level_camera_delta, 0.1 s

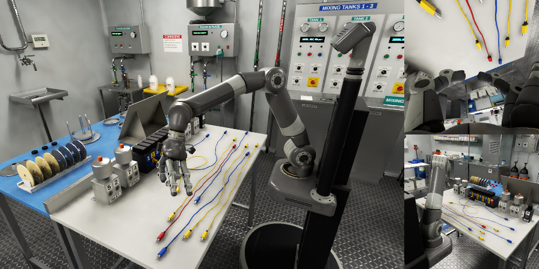R -149 532 702, -23 91 -35, 56 -17 -81, 24, tips 0 -25 158, 30 125 157, 0 22 160, -30 124 157. Base. Camera 668, -1 42 91, 100 2 0

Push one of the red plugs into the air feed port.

R504517456508484503501t500500500i500500501m500500500r500500500 B500500500
